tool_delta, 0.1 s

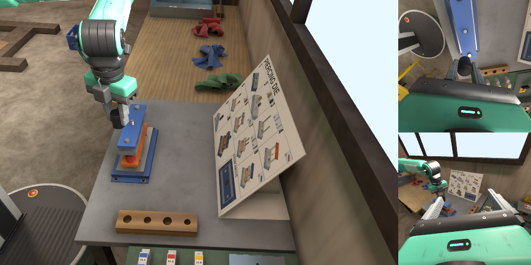R -311 259 238, 83 15 53, 55 -11 -83, 110. L -181 463 530, 0 100 0, 92 0 -40, 31. Camera 671, 4 69 72, 100 -5 0

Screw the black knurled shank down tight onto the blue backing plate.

R500500500500500500500 L536493510500500493469
